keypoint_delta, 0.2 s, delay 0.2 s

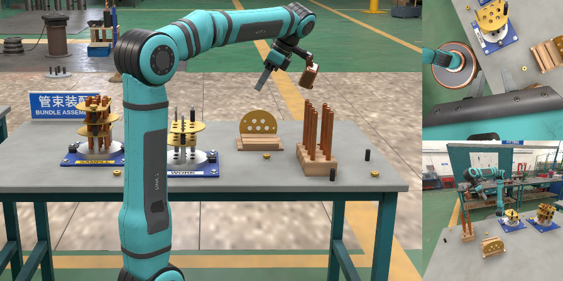R 148 383 1667, -46 88 11, 21 -1 98, 36. Base. Camera 680, 0 32 95, 100 0 0

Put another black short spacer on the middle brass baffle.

R602537452498501516511501512 B500500500
